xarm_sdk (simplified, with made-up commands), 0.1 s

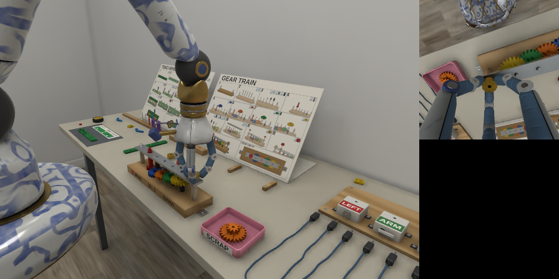R 423 -107 98, 0 0 -100, 75 66 0, 21, tips 0 -18 146, 17 9 146, -15 9 146. Base. Camera 65 -557 415, 62 69 -37, 74 -67 1
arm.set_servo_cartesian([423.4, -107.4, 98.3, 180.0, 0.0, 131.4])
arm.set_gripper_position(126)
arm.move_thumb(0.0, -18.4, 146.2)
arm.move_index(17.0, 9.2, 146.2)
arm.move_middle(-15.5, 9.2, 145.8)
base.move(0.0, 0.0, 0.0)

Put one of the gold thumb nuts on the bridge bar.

arm.set_servo_cartesian([423.4, -107.3, 97.1, 180.2, -0.3, 103.8])
arm.set_gripper_position(37)
arm.move_thumb(0.0, -8.2, 141.4)
arm.move_index(3.0, 1.9, 139.2)
arm.move_middle(-4.0, 3.3, 140.2)
base.move(0.1, 0.1, 0.0)
